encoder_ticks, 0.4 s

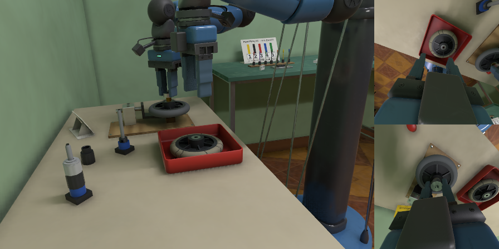R joints -14 8 91 0 -99 165, 473 -121 103, 0 0 -100, -48 88 0, 28. L joints -12 13 96 0 -108 12, 500 129 165, 0 0 -100, 0 -100 0, 54. Torso joints 785. Base. Camera 754 642 298, -38 -86 -35, -90 42 -6
1894,2135,3083,2048,926,3925,28,1916,2193,3135,2048,816,2180,54,785,0,0,2048

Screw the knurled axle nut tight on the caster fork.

1894,2134,3083,2048,928,3925,42,1916,2193,3136,2048,815,2180,54,785,0,0,2048
